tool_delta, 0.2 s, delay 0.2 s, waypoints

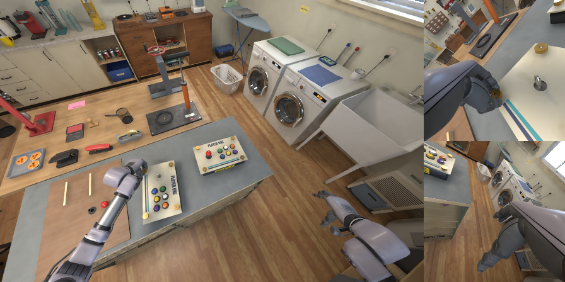R 459 661 81, 0 100 0, 20 0 98, 96, tips 15 -12 123, 26 105 124, 5 106 125, -16 106 122, -40 102 103. L -392 780 296, -1 100 0, 1 0 -100, 17, tips 14 -30 124, 22 -63 126, 5 -62 125, -12 -43 55, -28 -41 51. Base. Head 11 57. Camera 855, 0 84 54, 100 0 0

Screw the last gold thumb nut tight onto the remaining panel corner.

R499500500500500500500 L501499499500501597486t505472489i498518494m500510495r500501501l500500500 B500500500 E499500
